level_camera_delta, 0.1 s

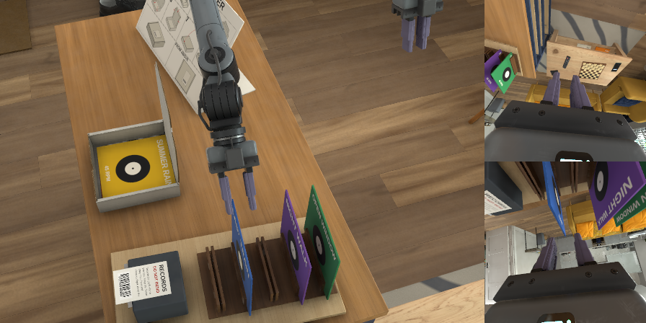R 2 933 587, 17 65 -74, 98 -2 21, 36. L 387 841 954, 10 94 -33, 95 0 30, 23. Base. Camera 1181, 0 80 60, 100 -1 0

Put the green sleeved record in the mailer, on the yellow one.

R551501507500500500500 L500500500 B500500500
